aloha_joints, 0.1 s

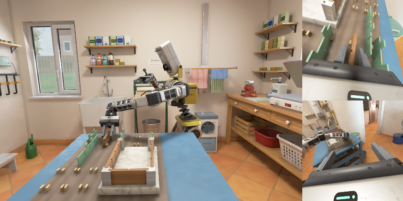R joints -3 66 42 143 -67 51 -5, 328 -182 323, 57 81 -17, 82 -57 0, 110. L joints 85 41 -100 71 -138 100 115, 559 444 55, 10 80 -59, 99 -12 0, 34. Torso joints 378. Base. Camera 415 1352 403, -12 -98 -17, -99 12 -2
[1.481, 0.712, -1.742, 1.238, -2.409, 1.743, 2.006, 0.31, -0.057, 1.158, 0.731, 2.501, -1.166, 0.895, -0.087, 1.00, 0.378, 0.000, 0.000, 0.000]

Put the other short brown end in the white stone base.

[1.481, 0.712, -1.742, 1.238, -2.409, 1.742, 2.006, 0.00, -0.057, 1.158, 0.731, 2.501, -1.166, 0.895, -0.087, 1.00, 0.378, 0.000, 0.000, 0.000]
